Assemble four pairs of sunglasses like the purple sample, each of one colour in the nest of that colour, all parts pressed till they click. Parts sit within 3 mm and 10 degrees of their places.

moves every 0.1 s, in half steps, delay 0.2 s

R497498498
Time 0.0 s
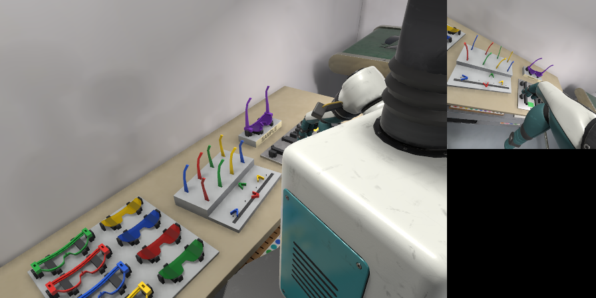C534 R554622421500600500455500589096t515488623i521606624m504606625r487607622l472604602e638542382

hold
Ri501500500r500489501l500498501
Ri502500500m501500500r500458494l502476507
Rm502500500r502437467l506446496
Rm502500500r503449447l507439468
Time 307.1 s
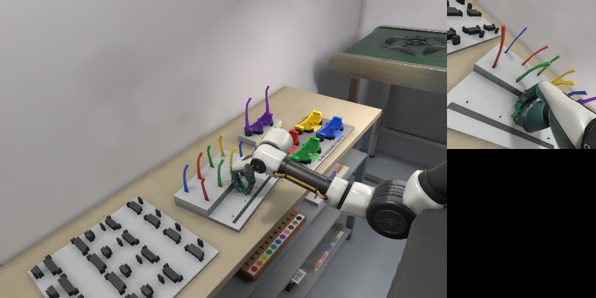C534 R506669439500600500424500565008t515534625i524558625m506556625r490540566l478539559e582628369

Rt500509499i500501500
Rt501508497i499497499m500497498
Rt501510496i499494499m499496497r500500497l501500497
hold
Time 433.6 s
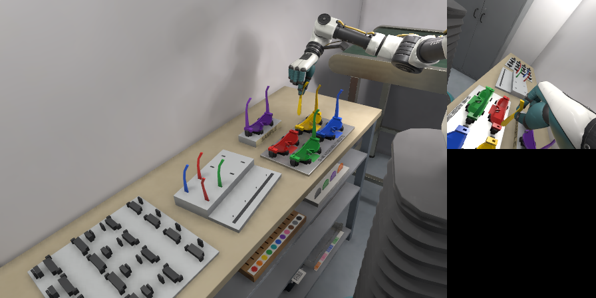C534 R565627519482595473431469435000t515538625i517554626m507544568r490541560l479540554e644592494

hold
hold
hold
R499510509501500494500
R499524518502500489500
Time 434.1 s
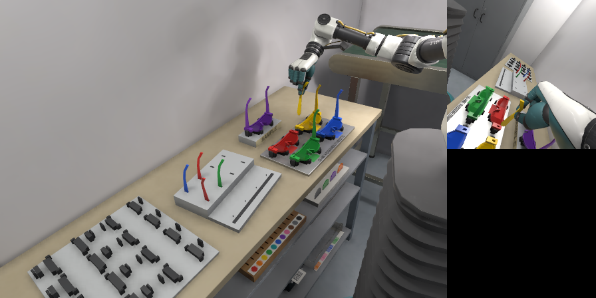C534 R565627519482595473431468435000t515538625i517554626m507544568r490541560l479540554e644592494

R497540512502498489500
R497548505
R500540500
R502526497
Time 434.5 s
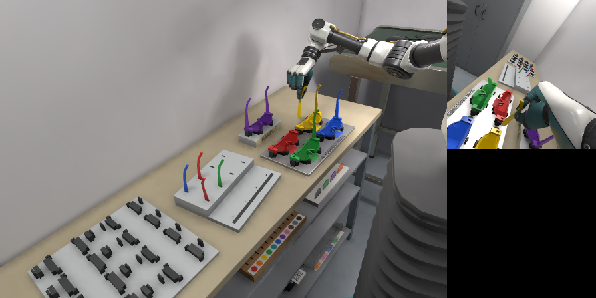C534 R565634522488596474430473434000t515538625i517554626m507544568r490541560l479540554e637596493

R502512497
hold
hold
hold
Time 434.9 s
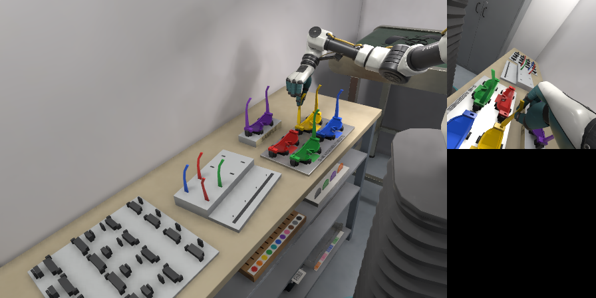C534 R565640522489596474430474434000t515538625i517554626m507544568r490541560l479540554e635598491

hold
hold
Rt501504498
hold
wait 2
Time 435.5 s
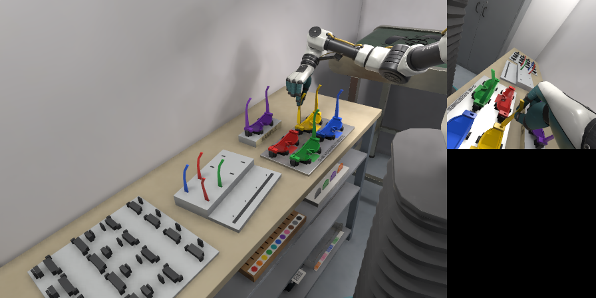C534 R565640522489596474430474434000t515538624i517554626m507544568r490541560l479540554e635598491

R501502498
R503506499
R504508498
R502508497
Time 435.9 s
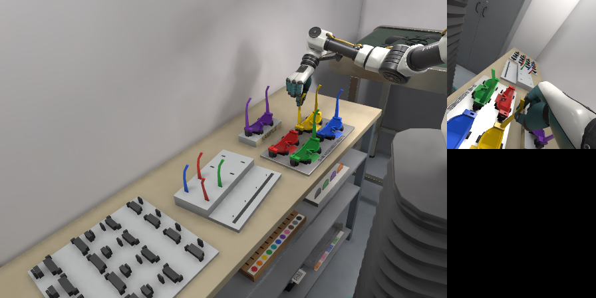C534 R565641523489596474430474434000t515538624i517554626m507544568r490541560l479540554e634599491

hold
hold
Rt501504499i500494498
Rt502505499i501493498m500500499
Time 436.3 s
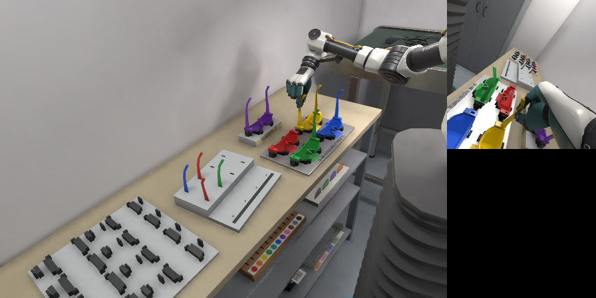C534 R565642522488596474430473434000t516539624i517554626m507544568r490541560l479540554e634599491

R501500498t502506499r499501499l500500499
Rt501507498i501492497m500501498r499501498l500501498
Ri501491497m500500497r500501497
Rt501507498m500500497l500501498
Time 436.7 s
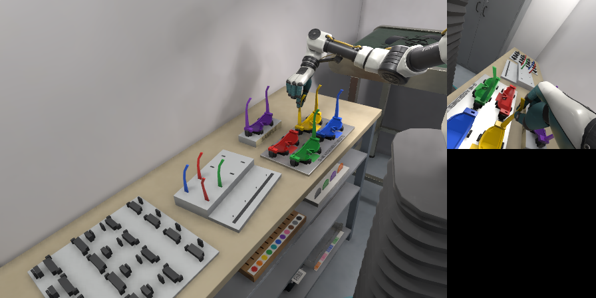C534 R565642523488596474430473434000t516539624i517554626m507544567r490542560l478540554e634599491

Rm500500497r500501498
R502490497m500501498
R502482497
R500484496t501506498i501492497
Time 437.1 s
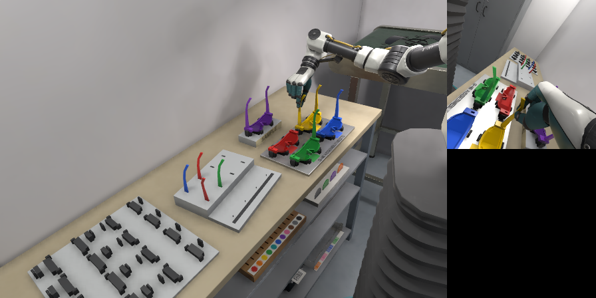C534 R565642523488596474430473434000t516539624i516553626m507544563r490543557l478541552e634599491

Rt501504499i501495498m500500501r500499500
Ri501496498m500499503r500499502l501499502
Rm500499504
Rr500499503l501499502
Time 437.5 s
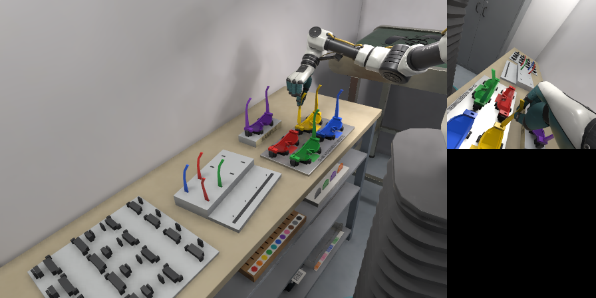C534 R565640523489596474430474434000t516538624i516553626m507545563r490543557l478541552e635598491

hold
hold
R499500497504496500500
R499504497507494500500
R499506497504496500500
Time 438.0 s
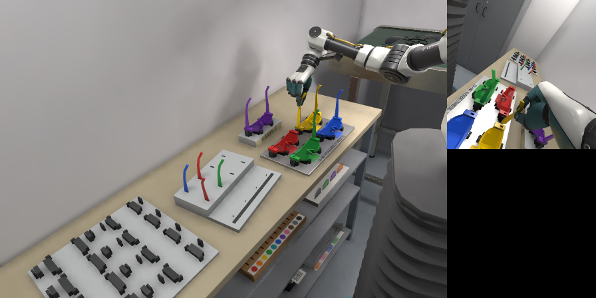C534 R565640523489596474430474434000t516538624i517554625m507544567r490541560l479540554e635598491

R500506496
hold
hold
hold
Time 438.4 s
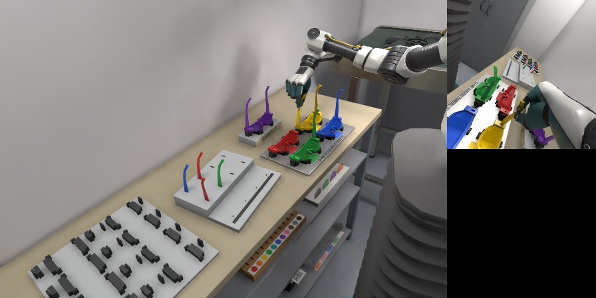C534 R565642523489597476432475431000t516538624i517554625m507544567r490541560l479540554e633599491

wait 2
R499488497
R500480496
R502482497
hold
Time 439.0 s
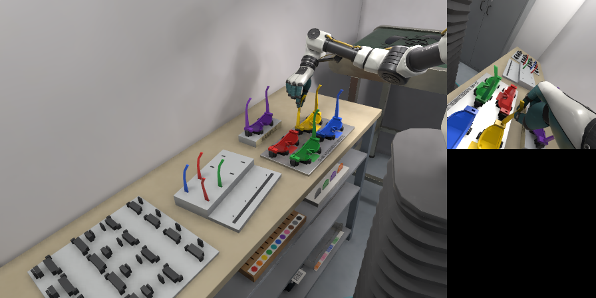C534 R565642523489597476432476431000t516538624i517554625m507544567r490541560l479540554e634599491

hold
hold
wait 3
R500500500
R499506502
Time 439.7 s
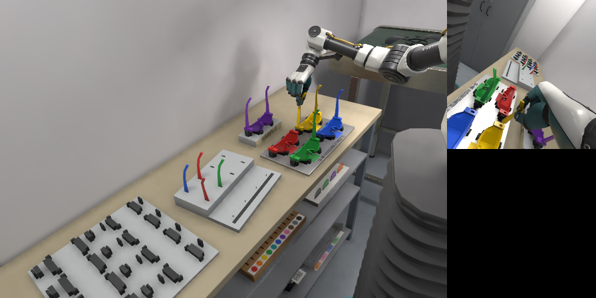C534 R565640523489597476432476431000t516538624i517554625m507544567r490541560l479540554e634599491

R500510500
R501510498
R501504498
hold
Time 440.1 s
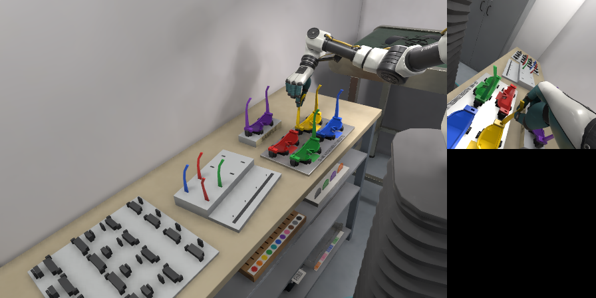C534 R565642523489597476432475431000t516538624i517554625m507544567r490541560l479540554e633599491

hold
Rt500505498i501494498
Rt500506498i501493498r500500499
Rt500507498i501492498m500500499r500501498l500501499
Ri501491497m500500498
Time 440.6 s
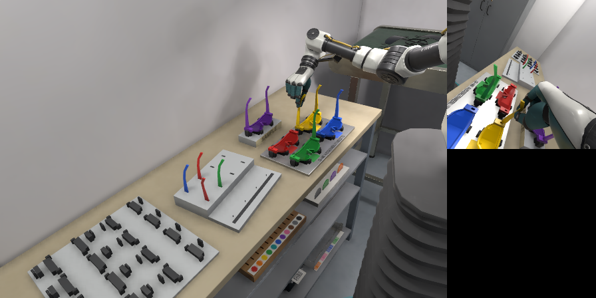C534 R565642523489597477432476431000t516539624i517554625m507544567r490541560l479540554e632599491

Rt500508498m500500497r500501498l500501498
R500498496r500501498
R500490496t501509497m500501498
R502482497
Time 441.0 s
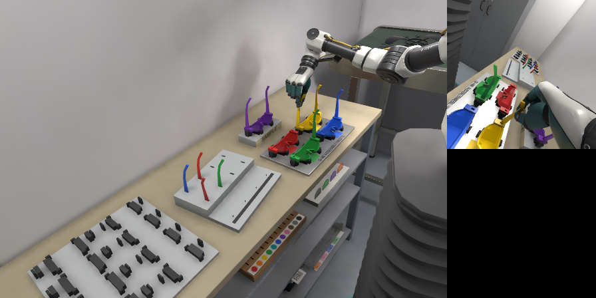C534 R565642523489597477432475431000t515539624i516553625m507544564r490542558l478541552e632599491

R502484497t501507498i501493498
Rt501504499i501495499m500500501
Rt501503499m500499503r500499502l500499501
Ri501495498l501499502
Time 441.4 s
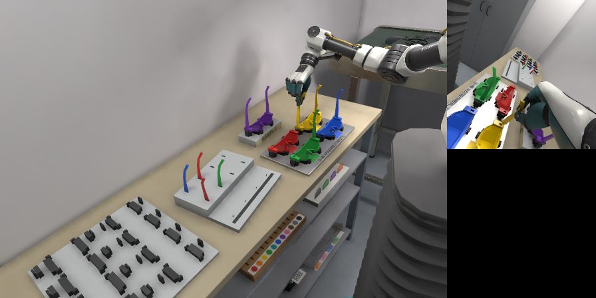C534 R565640523489597477432476431000t515539624i516554626m507545563r490543557l478541552e633598491

Rm500499503r500499503
hold
hold
R501496494499500497500
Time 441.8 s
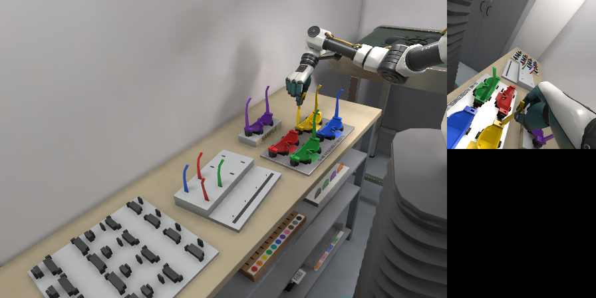C534 R565640523489597476432476431000t516538624i517553626m507544567r490542559l479540553e633599491

R501494491498500496500
R500494493497502498500
hold
hold
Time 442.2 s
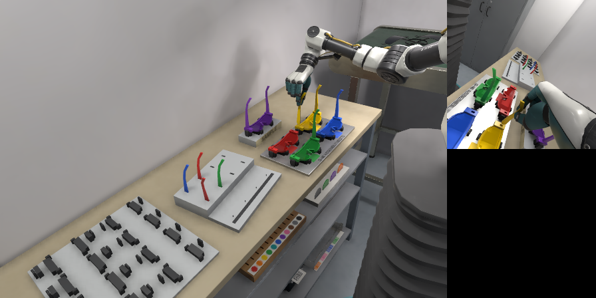C534 R565640523491596475431476432000t516538624i517553625m507544567r490542560l479540554e633599491

hold
hold
Rt500505499i500496499m500500501l500500501
hold
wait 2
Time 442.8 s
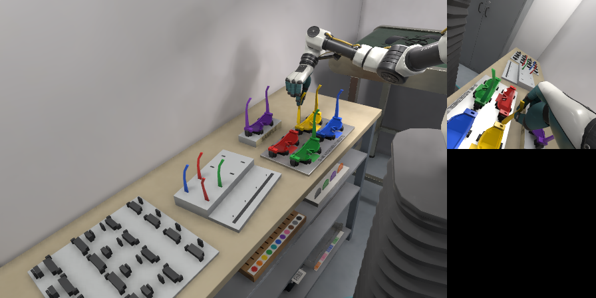C534 R565640523490596475431475432000t516538624i516553626m507544567r490542560l479540554e633599491

R503502495504498498500
R506506494508496495500
R503510495507496497500
R502510497
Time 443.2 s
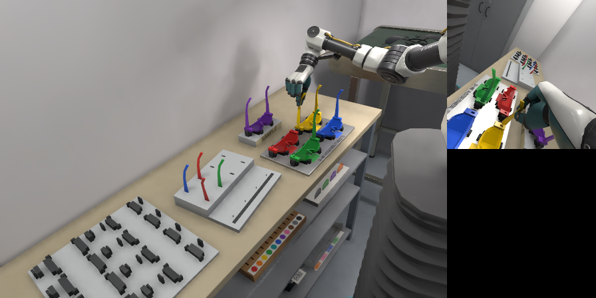C534 R565640523491597476431477432000t515538625i516554626m507544568r490542560l479540554e633599491

hold
R502502497
R500500496
hold
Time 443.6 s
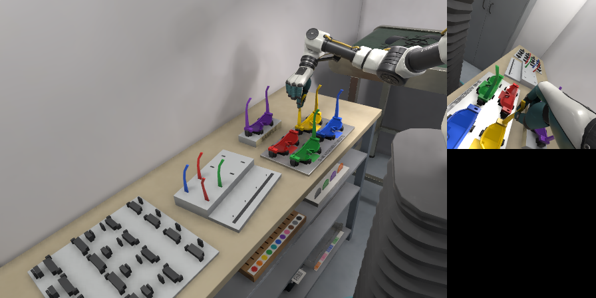C534 R566642523493597478432479430000t515539625i516554626m507544568r490542560l479540554e632600491

hold
hold
hold
R500488496
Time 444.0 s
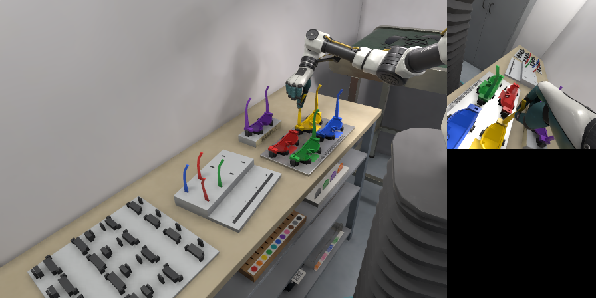C534 R565643522493597478432479430000t515539624i516553626m507544568r490542560l479540554e633600490

R502478497t501504499i501495499
R501480498
hold
hold
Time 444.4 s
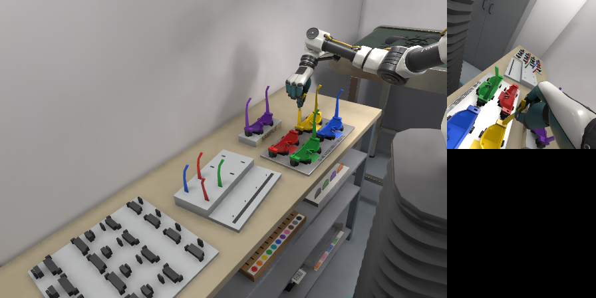C534 R565641522493597478432479430000t515540624i516553626m507544568r490542560l479540554e633599491

hold
hold
hold
hold
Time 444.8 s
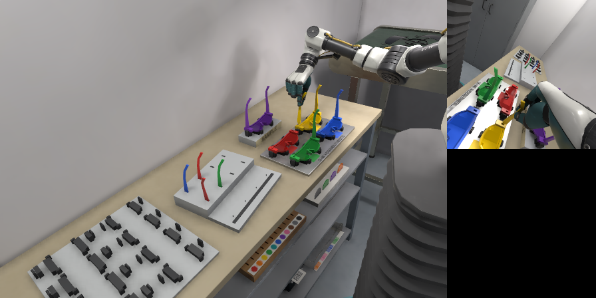C534 R565640522493597478432479430000t515538625i517553626m507544568r490542560l479540554e633599491

R500500496500506500500
R496502495497512501500
R498504496497510501500
R499504497499506502500
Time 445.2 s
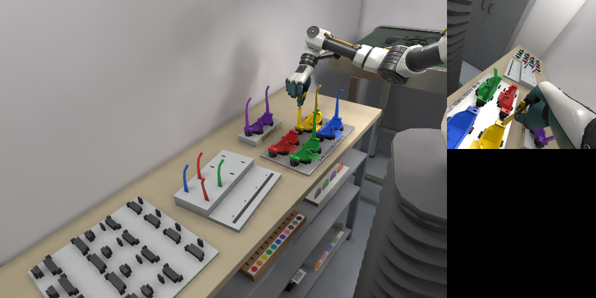C534 R565641522493597478431479431000t515538625i517553626m507544568r490542560l479540554e634599491

R500506496
R500506496
hold
hold
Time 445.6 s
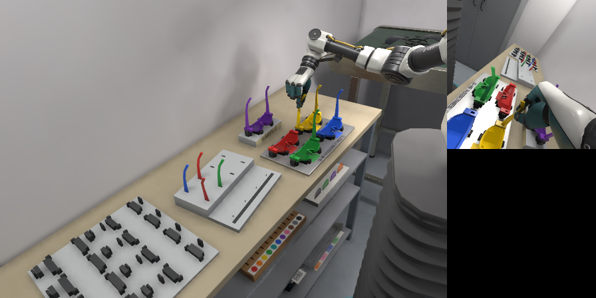C534 R565642522491597477427478435000t515538625i517553626m507544568r490542560l479540554e636600491

Rt502507498
R499502497t502508498i501494498m500500499
Rt502509497i501493497m500500498r500500499l500500499
Ri501491497m500500497r500500498l500501498
Rt501509497i501489496r499501497
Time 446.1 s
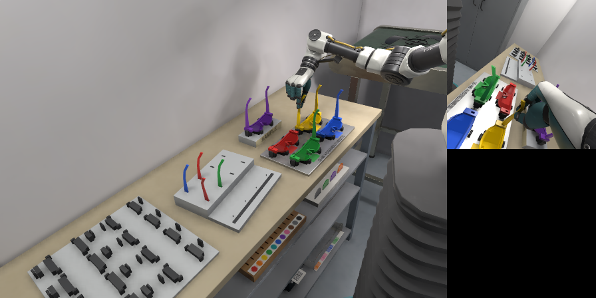C534 R565643522491597477427478435000t516539625i517553626m507544568r490542560l479540555e635600491

Rm500501498l500501498
R502498497m500501498r500501498
R502490497i502490496
R499482497
R499484497t501507498i501493498
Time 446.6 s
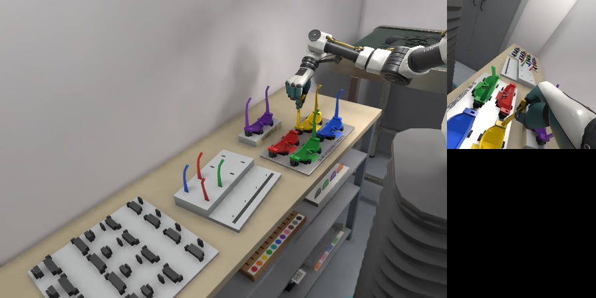C534 R565643522491597477427478435000t515539624i516553626m507545564r490543557l478541552e635600491

Rt501505499i500495499m500500502r500499501l501500501
Rm500499503r500499502l501499502
Ri501493498r500499503
Ri501494498m500499502l500499502
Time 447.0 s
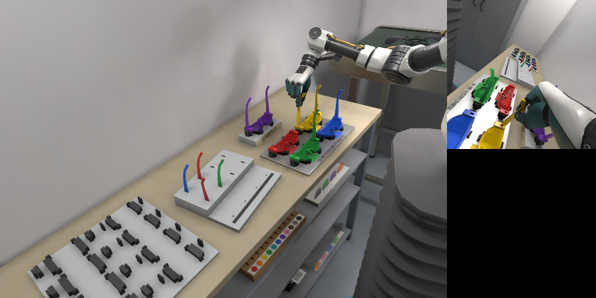C534 R565641522491597477427478435000t515539625i516554626m507545564r490543557l478541552e636599491

hold
hold
R501500498498496499500
R503504499497492498500
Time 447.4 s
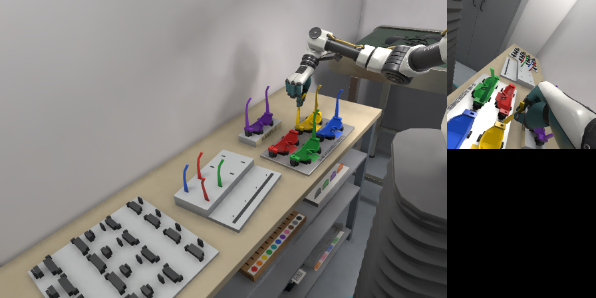C534 R565641522491597477427478435000t515537625i517552626m507544567r490542560l478540554e636599491

R502508497t501508497i500498499m500500501
R502510497
hold
hold
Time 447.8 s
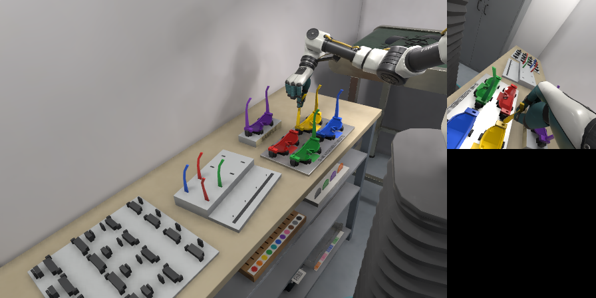C534 R565642522492597475429477433000t515537625i517551625m507543567r490542560l478540554e632600491

hold
Rt502510497i501496498m500501499
Ri501495498m500501498r500500499l500500499
Rt502511497i501494498r500501498l500501499
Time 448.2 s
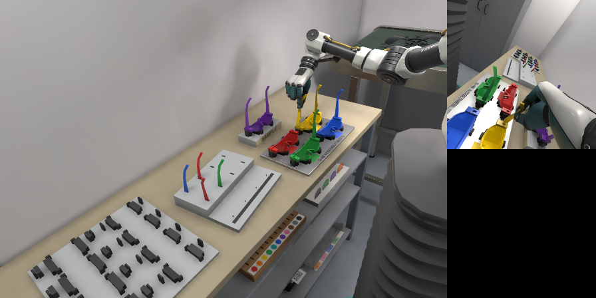C534 R565643522492597475429477433000t516537625i517551625m507544567r490542560l478540554e632600490

Ri501494498m500500497l500501498
Rr499501498
R500500496m500500498r499501498l500501498
R500492496m500501498
R500484496
R500484496i501495498
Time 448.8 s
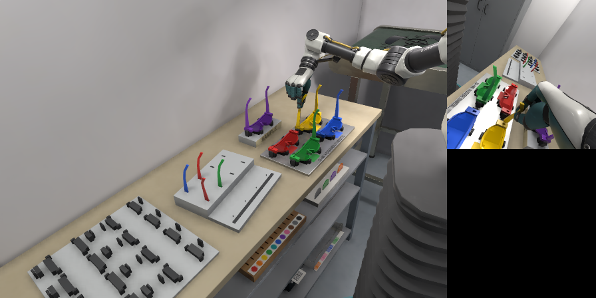C534 R565643522492597475429477433000t516537625i517551625m507544564r490543557l478541552e632600490

Rt501508498i500498499m500499501r500499501l501499501
Rm500499503r500499502l501499502
Rm500499504r500499503
Rl501499502
